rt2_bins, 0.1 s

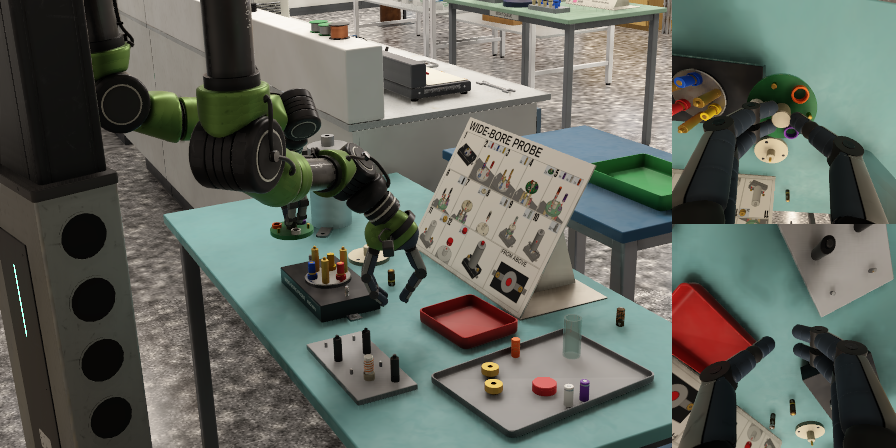R 409 -132 837, 0 0 -100, -77 64 0, 19, tips 0 -19 145, 12 17 147, -12 17 147. L 444 220 883, -1 1 -100, 22 97 0, 12, tips 0 14 145, 12 -15 146, -12 -15 146. Base. Camera -549 -1254 1511, 56 75 -34, 79 -61 -5

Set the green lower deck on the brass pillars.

0 128 128 128 128 128 128 217 128 128 128 128 128 128 128 128 128 127 121 130 128 127 106 255 128 128 128 128 128 128 128 128 128 128 128 128
